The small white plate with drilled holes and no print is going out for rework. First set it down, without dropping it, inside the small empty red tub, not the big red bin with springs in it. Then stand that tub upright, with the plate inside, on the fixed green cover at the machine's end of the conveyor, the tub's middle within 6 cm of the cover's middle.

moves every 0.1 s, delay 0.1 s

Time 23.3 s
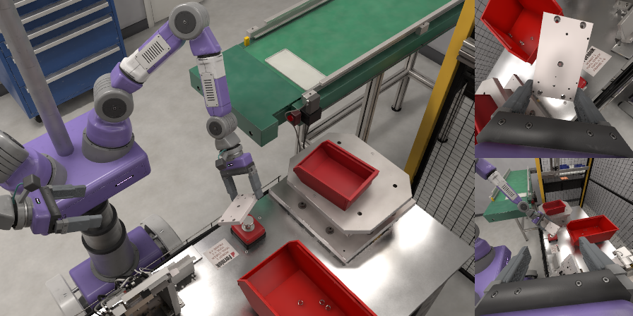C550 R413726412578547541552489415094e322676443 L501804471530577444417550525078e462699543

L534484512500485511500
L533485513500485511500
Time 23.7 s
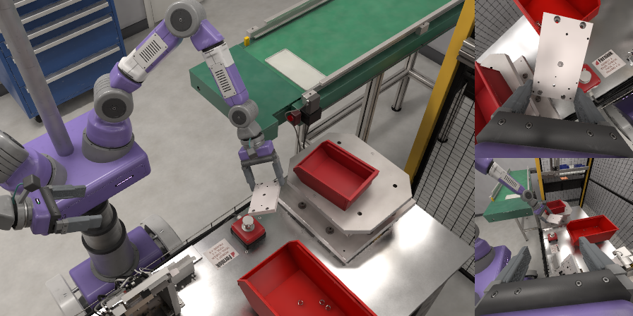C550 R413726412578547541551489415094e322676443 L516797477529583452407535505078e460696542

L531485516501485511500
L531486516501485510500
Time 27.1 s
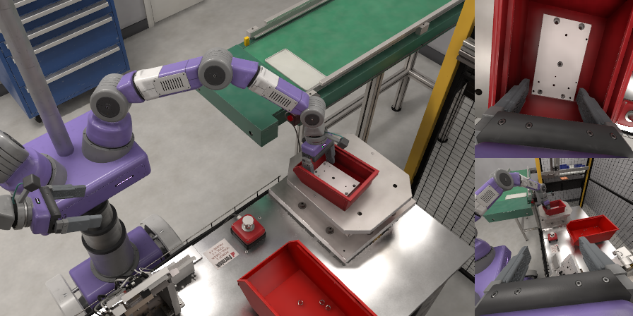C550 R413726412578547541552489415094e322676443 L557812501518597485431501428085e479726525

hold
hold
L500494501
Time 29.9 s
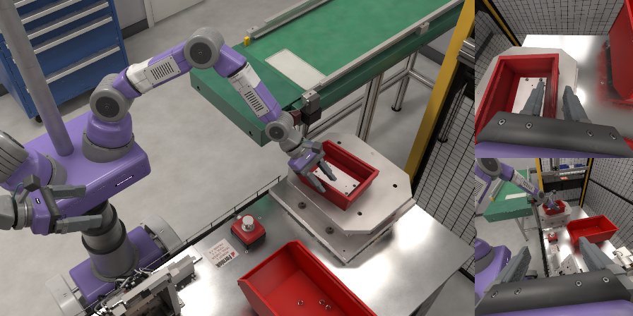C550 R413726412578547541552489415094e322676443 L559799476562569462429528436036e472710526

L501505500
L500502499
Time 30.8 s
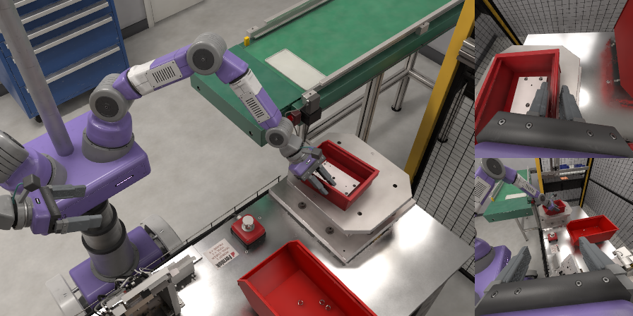C550 R413726412578547541552489415094e322676443 L560803476563568463430531436018e474712524

hold
hold
L499492500
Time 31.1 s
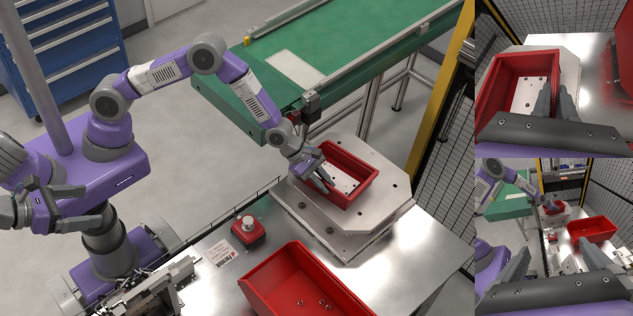C550 R413726412578547541552489415094e322676443 L560803476563568463430531436018e474712524

L498483499
L497469497
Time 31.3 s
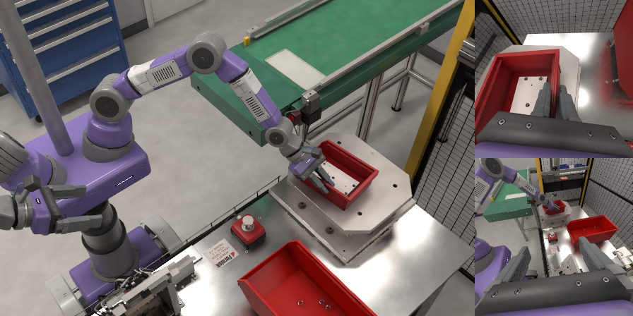C550 R413726412578547541552489415094e322676443 L559801476563568463429530436018e473712525

L494459496501500499500
L492451495
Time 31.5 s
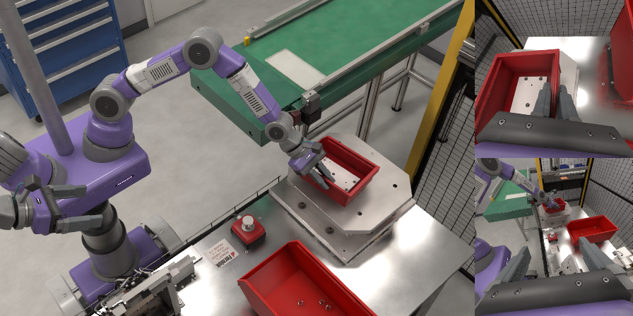C550 R413726412578547541552489415094e322676443 L558794475563568463429530436018e471708525

L491448496
L490447498501499499500
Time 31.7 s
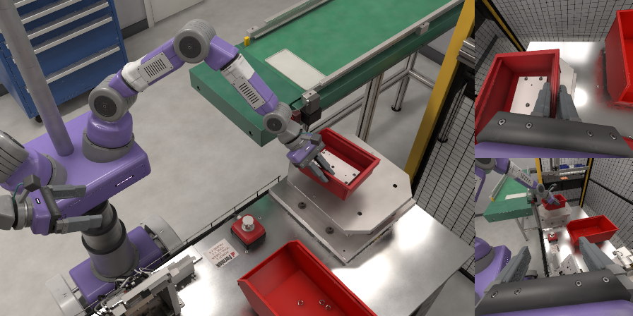C550 R413726412578547541552489415094e322676443 L556784474563569463429530436018e467702524

L488446500
L485446504501499499500e470472506
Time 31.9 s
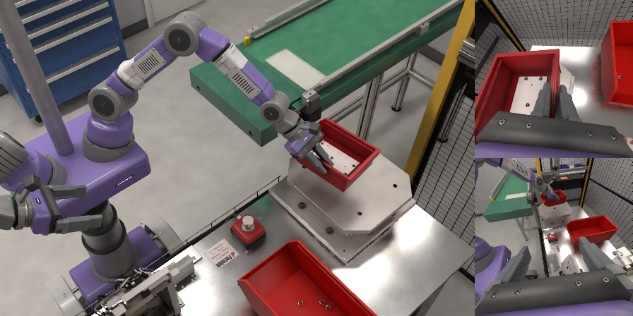C550 R413726412578547541552489415094e322676443 L554773474563569464430530435018e461695523

L482448510
L479452518501499499500
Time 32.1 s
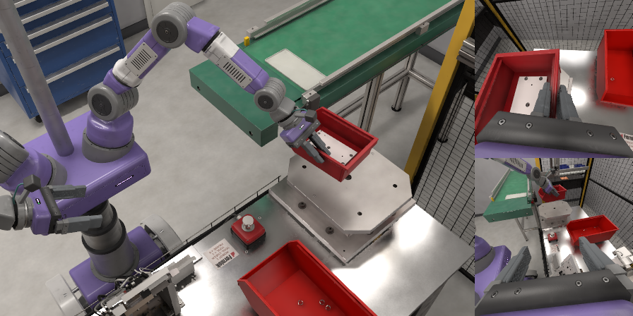C550 R413726412578547541552489415094e322676443 L550761475563569465431530435018e454689524

L476458524500498499500
L474466532
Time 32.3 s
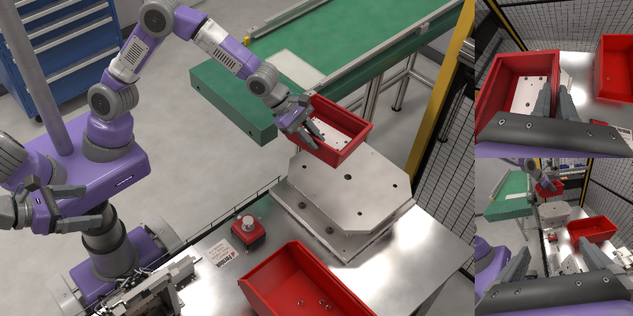C550 R413726412578547541552489415094e322676443 L546752479564569465431530434018e447683527

L472473538501499499500
L471482544501498499500
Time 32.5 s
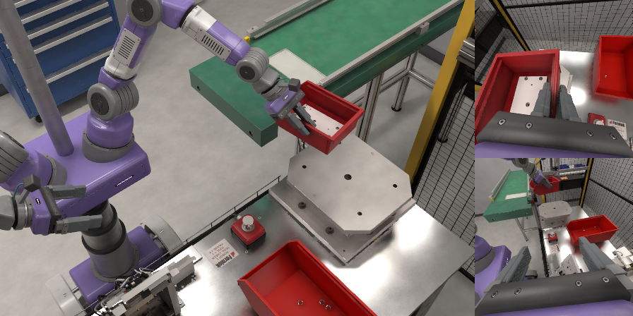C550 R413726412578547541552489415094e322676443 L539745486564568466432530433018e440679533

L470489546501498499500
L471496547
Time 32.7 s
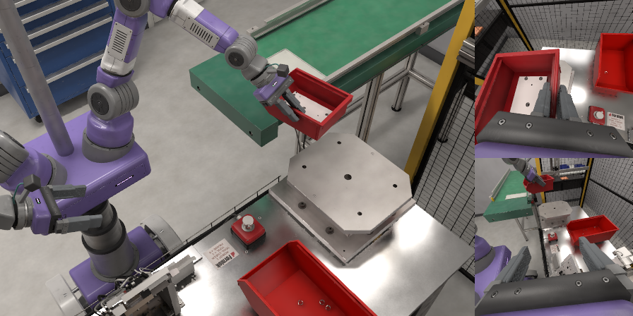C550 R413726412578547541552489415094e322676443 L533742495565568467434530431018e431677540

L472500547501499499500
L472504547
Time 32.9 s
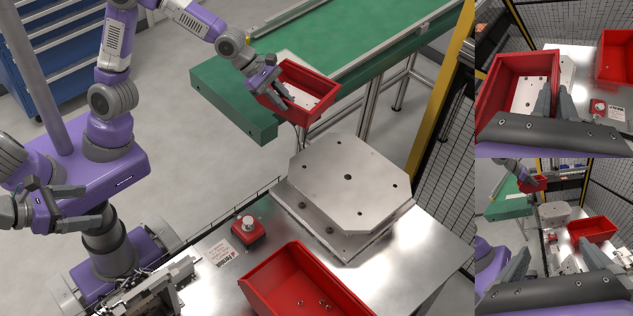C550 R413726412578547541552489415094e322676443 L526742505565568467434530431018e423675546

L472507547501499500500
L472510546502498500500
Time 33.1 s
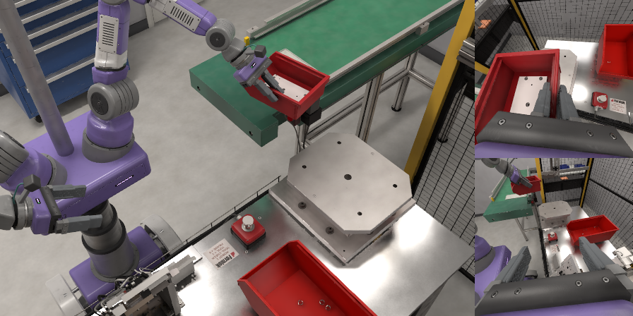C550 R413726412578547541552489415094e322676443 L520743515566568468435530430018e416676552

L472512546
L472515545501499499500e469513529
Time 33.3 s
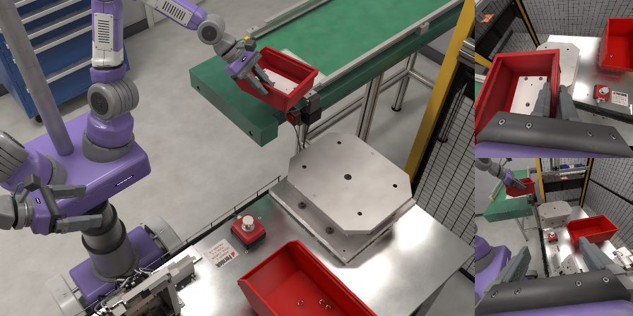C550 R413726412578547541552489415094e322676443 L514745524566568469436530430018e409677557

L472517544e470516529
L473520543501499500500e471516525
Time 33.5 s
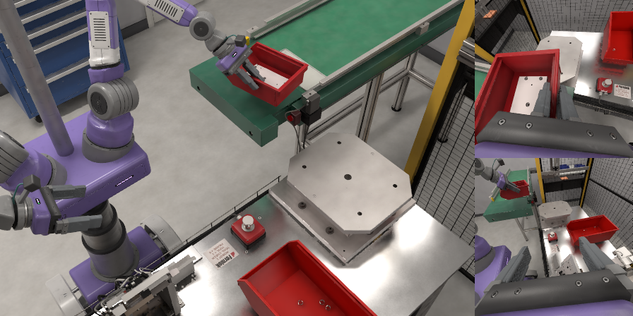C550 R413726412578547541552489415094e322676443 L507749534567568469436530429018e402680564

L473522541501498500500e473517521
L476524535e476517519
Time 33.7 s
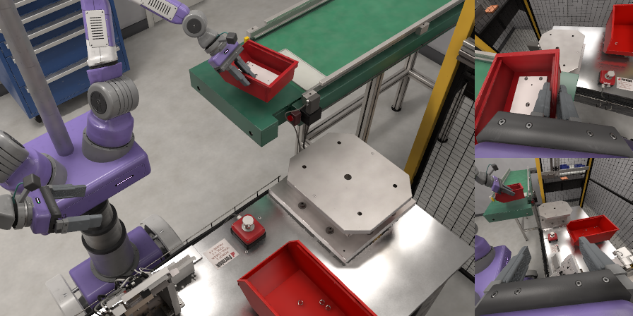C550 R413726412578547541552489415094e322676443 L501754543566568470437530429018e396683570

L480524530e482516516
L486520522e488512512
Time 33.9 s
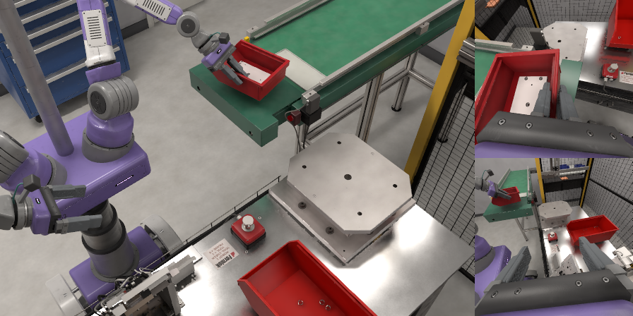C550 R413726412578547541552489415094e322676443 L496759550567568470437530428018e390687574

L491513514e493508507
L495506506e496503502
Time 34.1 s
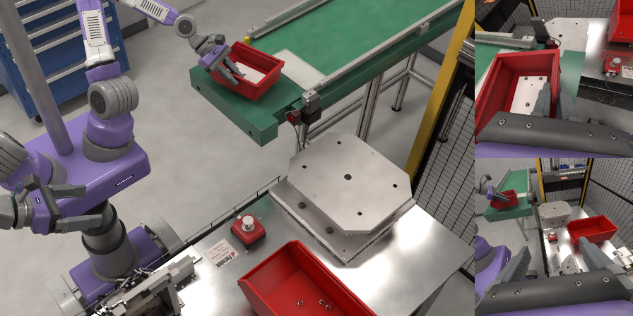C550 R413726412578547541552489415094e322676443 L494764554567568470437530428018e387691577

L498501502e499500499
Le500499498
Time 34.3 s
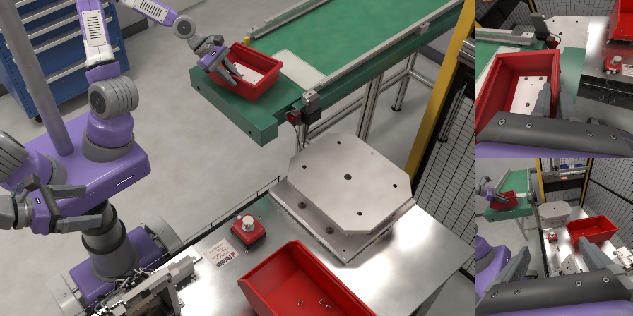C550 R413726412578547541552489415094e322676443 L493765555567568470437530428018e386692578

hold
L500499500502500499500
L500502500
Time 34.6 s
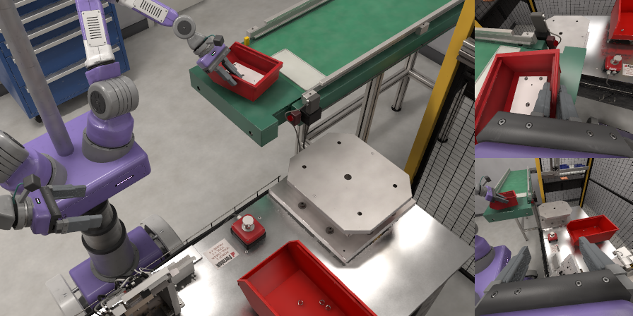C550 R413726412578547541552489415094e322676443 L493765555567568470437530428018e387692578

L499505499
L499505500
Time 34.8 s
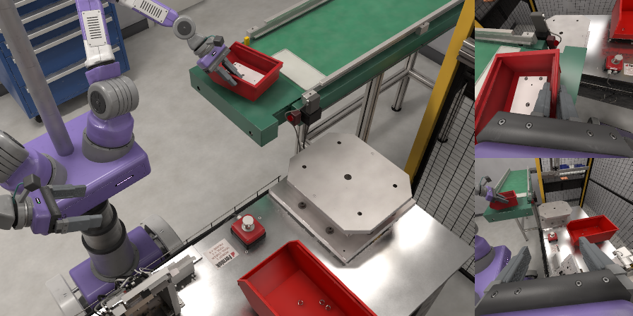C550 R413726412578547541552489415094e322676443 L493765555567569471437531428018e387691578

L499504501
L499503500501500499500
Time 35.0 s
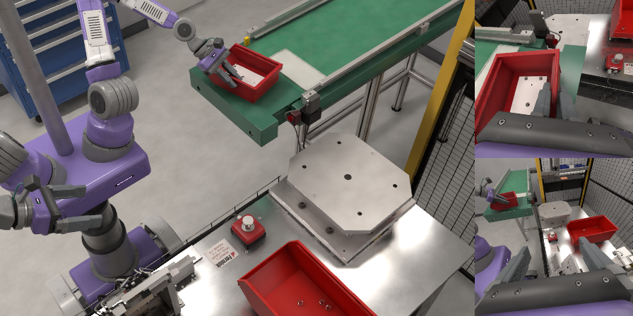C550 R413726412578547541552489415094e322676443 L493767555567569471437531428018e387692578

L500503499500500499518
hold
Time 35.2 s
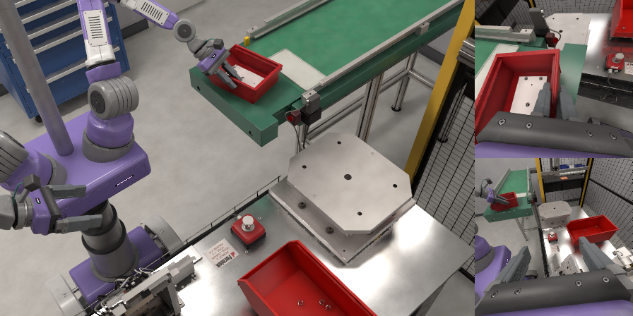C550 R413726412578547541552489415094e322676443 L493768555567568471437531428018e388692579

hold
hold
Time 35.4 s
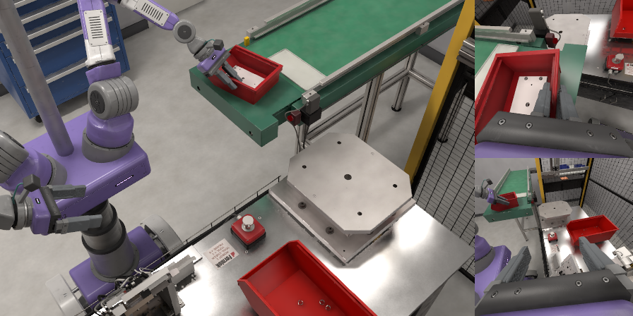C550 R413726412578547541552489415094e322676443 L493768555567568470437531428018e388692579

L499501500
hold
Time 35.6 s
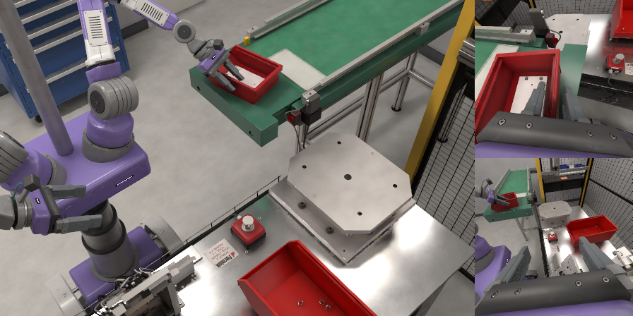C550 R413726412578547541552489415094e322676443 L493768555567568471438531428036e388692579

hold
hold
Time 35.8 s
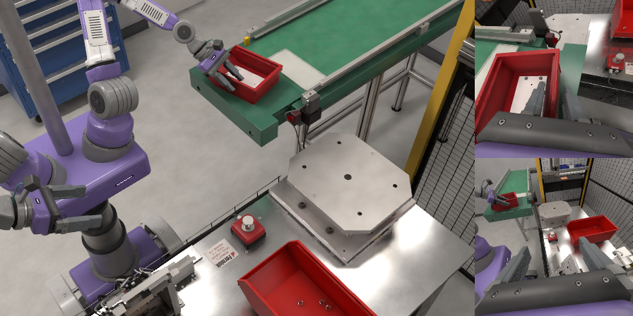C550 R413726412578547541552489415094e322676443 L493768555567568471438531428036e388692579

L498494500
L496487499
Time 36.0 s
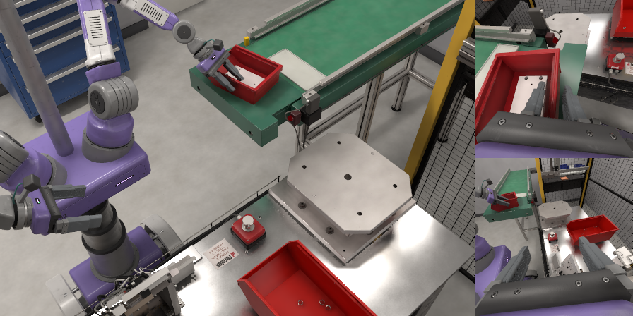C550 R413726412578547541552489415094e322676443 L492768555567568471437531428036e388692579

L493479499
L490473499500500500507
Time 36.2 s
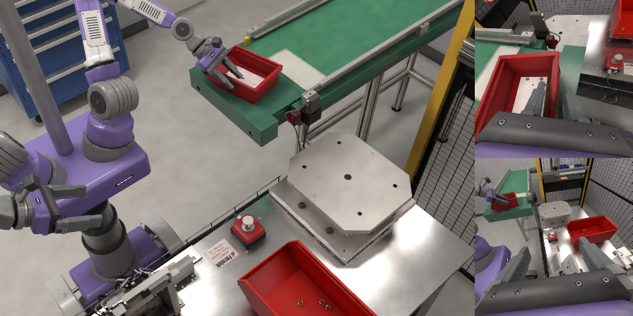C550 R413726412578547541552489415094e322676443 L491764555567568471437531429036e386691578

L487470501e474501491
L484470504500500500517e472505492
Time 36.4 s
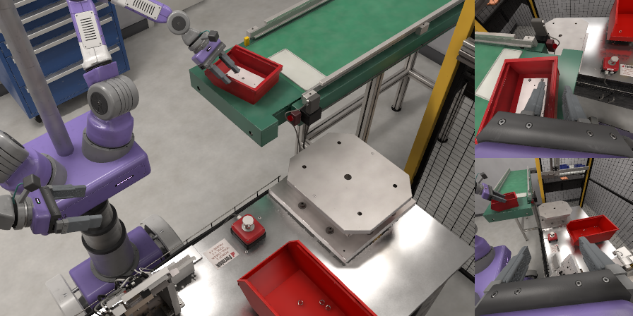C550 R413726412578547541552489415094e322676443 L489758555567568471438531428036e381690575

L482471507
L482472508500500500510
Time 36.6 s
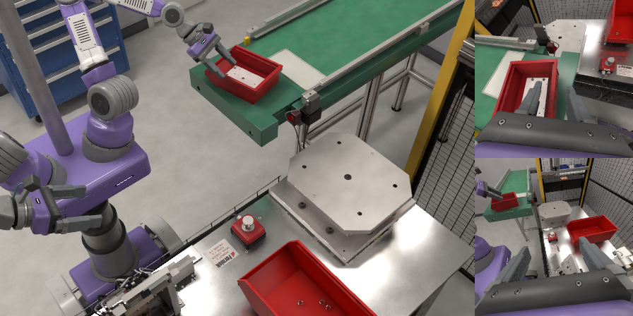C550 R413726412578547541552489415094e322676443 L485752556567568471438532428052e375691573

L486478506
L491486505
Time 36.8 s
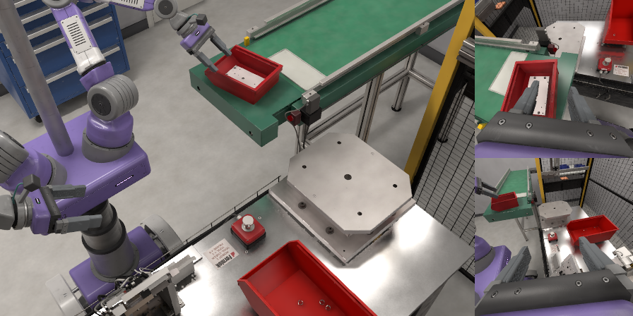C550 R413726412578547541552489415094e322676443 L481746557568568472438532428057e369693571

L496494502
hold
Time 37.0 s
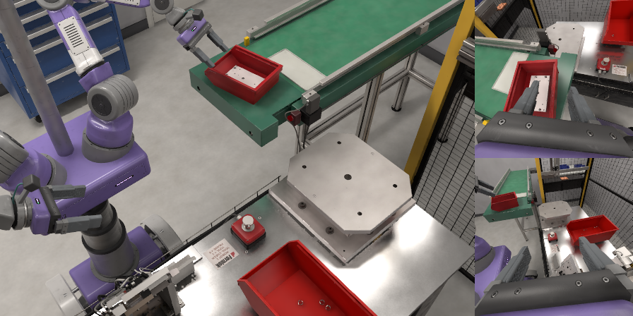C550 R413726412578547541552489415094e322676443 L480743558568568472438532428057e366693569

L500500500
hold
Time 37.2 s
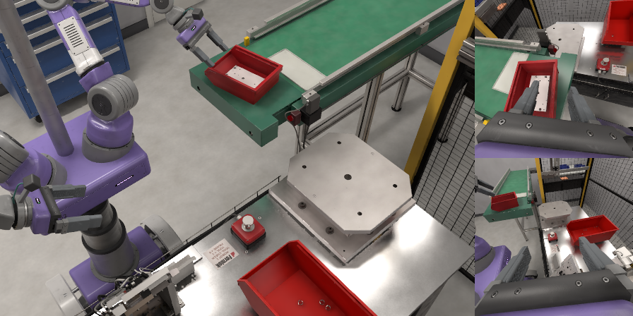C550 R413726412578547541552489415094e322676443 L480743558567568471438532428057e366693569

hold
hold
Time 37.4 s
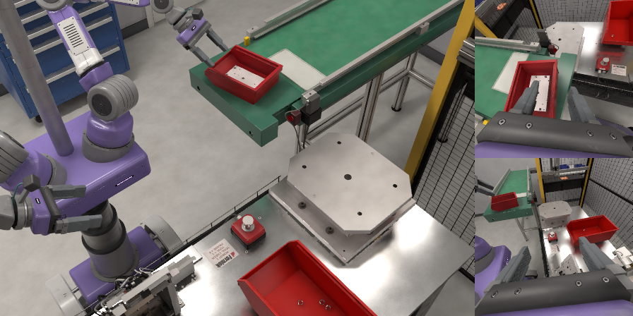C550 R413726412578547541552489415094e322676443 L479743558567568471438532428057e366693569

hold
hold
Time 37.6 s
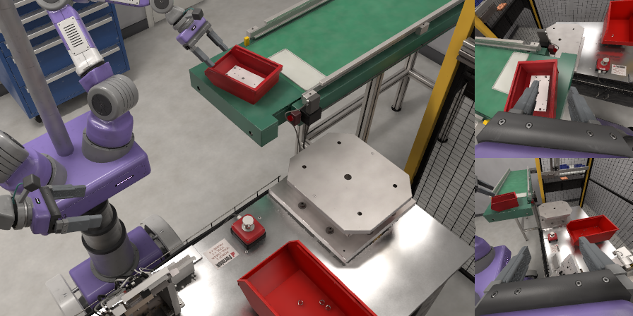C550 R413726412578547541552489415094e322676443 L480743558567568471438532428057e366693569

hold
hold
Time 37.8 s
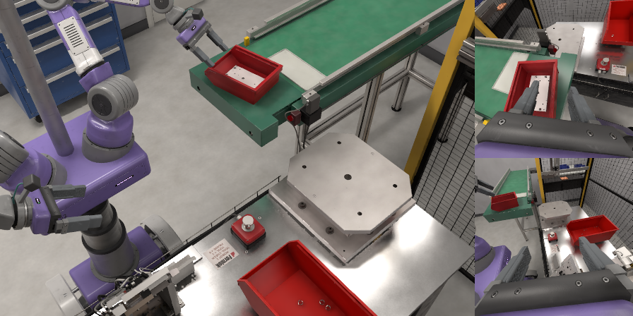C550 R413726412578547541552489415094e322676443 L480743558567568471438532428057e366693569

done
